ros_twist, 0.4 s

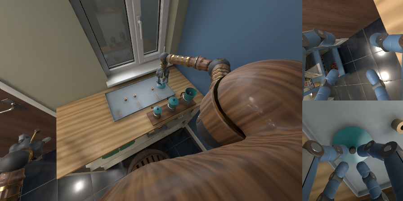R 706 -495 72, 0 0 -100, 96 27 0, 30, tips 0 -25 179, 25 0 179, 0 25 179, -25 0 179. L 560 577 154, 59 40 -70, 28 -92 -29, 90, tips 0 55 179, 54 0 179, 0 -55 179, -54 0 179. Base. Head -29 57. Camera 97 -34 858, 48 -26 -84, -48 -88 0

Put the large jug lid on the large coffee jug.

right_twist: {linear: {x: 0.001, y: -0.001, z: -0.081}, angular: {x: 0.00, y: 0.00, z: 0.00}}
right_gripper: {position: 0.030}
right_thumb: {thumb_x: 0.000, thumb_y: 0.000, thumb_z: 0.000}
right_index: {index_x: 0.000, index_y: 0.000, index_z: 0.000}
right_middle: {middle_x: 0.000, middle_y: 0.000, middle_z: 0.000}
right_ring: {ring_x: 0.000, ring_y: 0.000, ring_z: 0.000}
left_twist: {linear: {x: 0.001, y: 0.000, z: -0.001}, angular: {x: 0.00, y: 0.00, z: 0.00}}
left_gripper: {position: 0.090}
left_thumb: {thumb_x: 0.000, thumb_y: 0.000, thumb_z: 0.000}
left_index: {index_x: 0.000, index_y: 0.000, index_z: 0.000}
left_middle: {middle_x: 0.000, middle_y: 0.000, middle_z: 0.000}
left_ring: {ring_x: 0.000, ring_y: 0.000, ring_z: 0.000}
cmd_vel: {linear: {x: 0.000, y: 0.000}, angular: {z: 0.000}}
head: {pan: 0.00, tilt: 0.00}
